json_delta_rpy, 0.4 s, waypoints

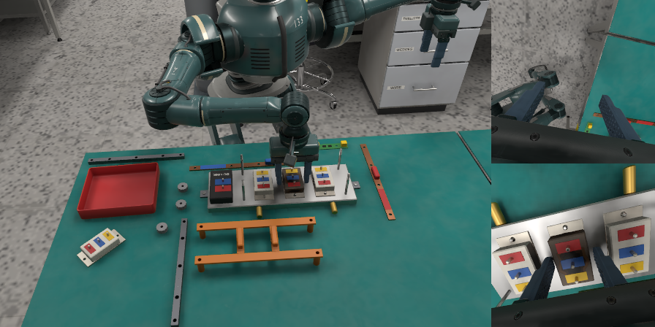R 477 -138 40, 0 0 -100, -36 -93 -1, 57. L 362 339 207, 0 -3 -100, 92 -38 1, 80. Base. Camera 1143 -520 780, -69 27 -67, 40 92 -4

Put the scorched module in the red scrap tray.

{"right": {"position": {"x": 0.4, "y": -0.2, "z": -1.8}, "rotation": {"roll": 0.0, "pitch": 0.0, "yaw": -0.5}, "grip": 0.32}, "left": {"position": {"x": -0.2, "y": 0.0, "z": 0.1}}}
